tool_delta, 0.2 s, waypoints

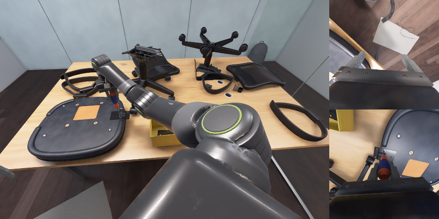R -281 499 561, -2 100 2, -91 -1 -42, 30. L -597 519 118, 0 100 0, -65 0 -76, 110. Camera 744, 0 72 69, 100 0 0

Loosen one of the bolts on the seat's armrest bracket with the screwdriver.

R501498504498501446490 L499499500
